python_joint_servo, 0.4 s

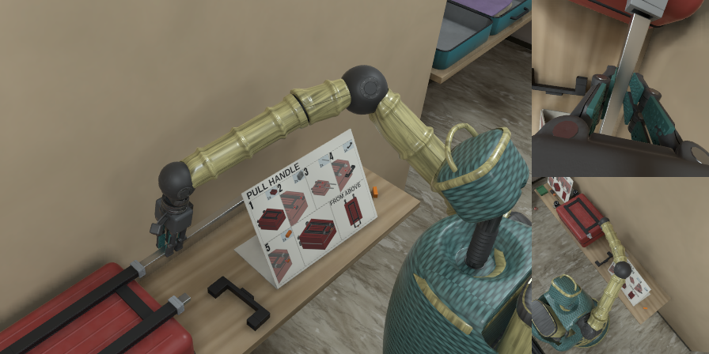R joints 131 -11 64 79 -49 -64 -15, 664 364 218, 16 9 -98, 99 -1 16, 22. Torso joints 438. Camera -233 929 1412, 51 -52 -68, -70 -71 1
arm.servo_j([2.290, -0.187, 1.123, 1.382, -0.851, -1.126, -0.265])
arm.gripper.move(0.022)
torso.move(0.438)

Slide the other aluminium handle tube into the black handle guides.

arm.servo_j([2.288, -0.199, 1.123, 1.367, -0.848, -1.130, -0.266])
arm.gripper.move(0.000)
